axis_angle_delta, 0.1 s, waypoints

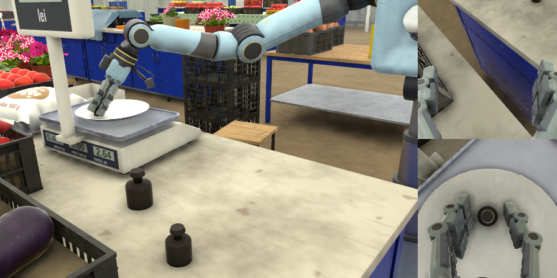R 640 -680 979, 46 -33 -83, -58 -82 1, 40. L 592 257 1059, 74 -48 -47, -61 -76 -20, 104. Camera 1208 232 1262, -70 -62 -35, -66 75 -3

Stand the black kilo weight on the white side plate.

right position: -0.4 0.2 0.8; rotation: -0.45 0.01 0.89 0.2
left position: -0.1 0.0 0.1
